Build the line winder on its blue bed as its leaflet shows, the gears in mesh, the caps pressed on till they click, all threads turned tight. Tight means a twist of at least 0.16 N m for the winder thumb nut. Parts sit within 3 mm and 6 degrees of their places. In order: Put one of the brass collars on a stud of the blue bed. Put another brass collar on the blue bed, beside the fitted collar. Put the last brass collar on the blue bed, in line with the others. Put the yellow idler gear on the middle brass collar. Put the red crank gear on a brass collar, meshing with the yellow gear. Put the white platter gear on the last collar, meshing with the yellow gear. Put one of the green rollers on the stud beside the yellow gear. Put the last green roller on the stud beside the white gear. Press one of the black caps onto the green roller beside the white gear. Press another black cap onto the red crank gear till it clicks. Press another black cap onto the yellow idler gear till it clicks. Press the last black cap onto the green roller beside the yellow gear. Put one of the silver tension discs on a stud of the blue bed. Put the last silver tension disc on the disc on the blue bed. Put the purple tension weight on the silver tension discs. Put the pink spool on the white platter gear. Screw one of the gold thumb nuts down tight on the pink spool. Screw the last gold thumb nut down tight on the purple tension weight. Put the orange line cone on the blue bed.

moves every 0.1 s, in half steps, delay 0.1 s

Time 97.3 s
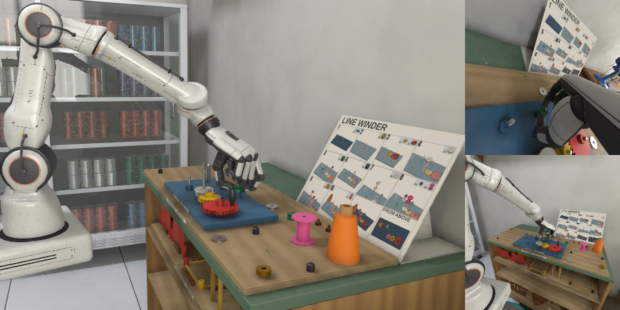C512 R505588534500600500595500469010t525545654i525587656m509564589r486561579l469560572e381479518

Rt500503499i500497499
R500498500t499500500i500499500
Rt500499500i500501500
R498494499t501498500i500502500
R498484499t501498500i500502500
R501472496500498500500t500497500i500503500
R513462488500486500500t499494500i499507500m500498506r500498505l501498504
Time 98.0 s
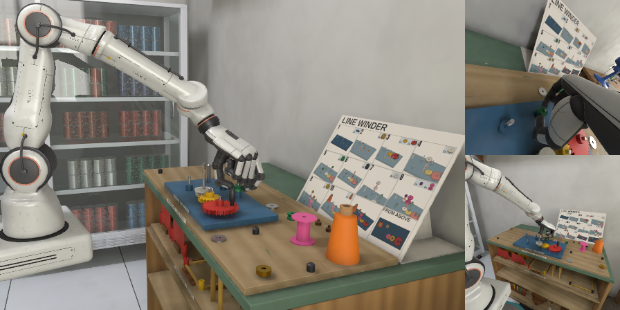C512 R505587534500600500595500469013t525543655i525590656m509564589r486561579l469560572e380479518

R525458480502472501500i499506500m500497510l500498504
R529468475502466501500t499497500m500498511r500496506l501497508
R530482473500466500500m500500508r500498507l500499505
R530488473501464498500m500500505r500499506l500500504
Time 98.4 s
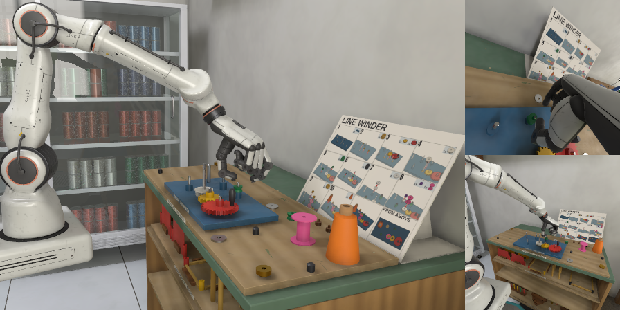C512 R510579530499600500599501489020t524537655i524596657m509561601r486557586l469556579e381479516

R530490473503466499500m500500503r500501505l500500502
R530494473503466499500m500500502r500500503l501500502
R530496473501466498500r500500503l501500502
R533498472501464498500l501500502
